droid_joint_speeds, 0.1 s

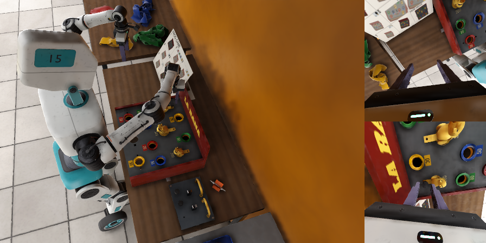R joints 98 -12 -107 41 -71 83 169, 553 61 171, 0 0 -100, -88 47 0, 37. L joints 107 69 -80 104 -77 114 8, 400 371 328, 0 0 -100, -50 -87 0, 80. Torso joints 357. Base. Camera 103 -796 1400, 30 47 -83, 89 -45 6

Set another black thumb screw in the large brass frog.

[0.33, 0.74, 0.06, 1.13, 0.01, -0.01, 0.19, 0.71, 0.00, 0.01, 0.00, 0.00, 0.00, 0.00, -0.01, 0.38, 0.000, 0.000, 0.000, 0.00]
